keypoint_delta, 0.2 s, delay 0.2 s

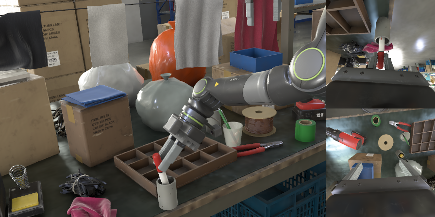R 327 147 1224, 0 100 0, -86 0 -52, 110. L -42 415 770, -63 72 -28, 40 0 -92, 19. Camera 1294, -3 33 94, 100 9 0

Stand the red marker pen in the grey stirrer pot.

R500500500500500500500500500 L500506500493500516508500483
